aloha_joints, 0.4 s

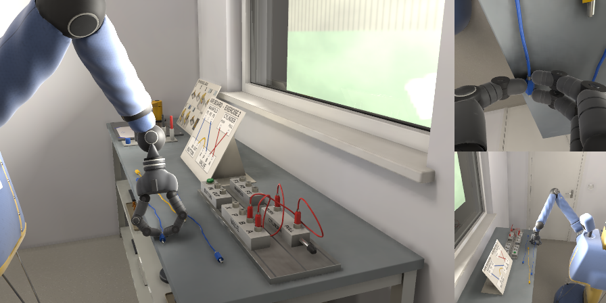R joints 137 22 -132 128 -68 20 -170, 600 -195 10, 6 -32 -95, 98 -14 10, 6, tips 0 -16 159, 15 11 160, -15 13 160. Torso joints 376. Base. Camera 573 -1284 538, 18 95 -27, 98 -19 -1
[2.390, 0.381, -2.297, 2.241, -1.195, 0.353, -2.960, 0.04, 0.000, -0.016, 0.159, 0.015, 0.011, 0.160, -0.015, 0.013, 0.160, 0.376, 0.000, 0.000, 0.000]

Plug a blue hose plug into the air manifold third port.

[2.390, 0.382, -2.297, 2.241, -1.195, 0.353, -2.960, 0.00, 0.000, -0.002, 0.151, 0.015, 0.002, 0.155, -0.015, 0.001, 0.154, 0.376, 0.000, 0.000, 0.000]
